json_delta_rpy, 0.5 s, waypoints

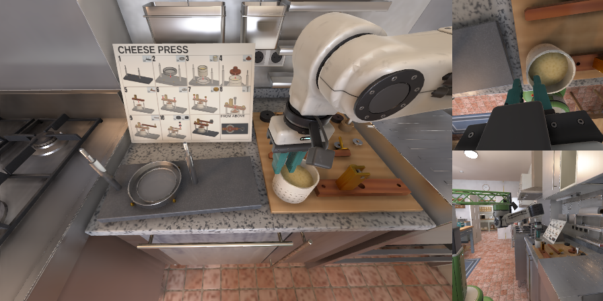R 700 -2 117, 0 0 -100, -15 -99 0, 22. Base. Head -14 48. Camera 519 176 410, 65 -16 -74, -24 -97 0

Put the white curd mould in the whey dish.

{"arm": {"position": {"x": 0.3, "y": -0.1, "z": -36.9}, "rotation": {"roll": -0.2, "pitch": 0.0, "yaw": 0.3}}, "base": {"forward": 0.1, "left": 0.0, "turn_left": 0.0}}
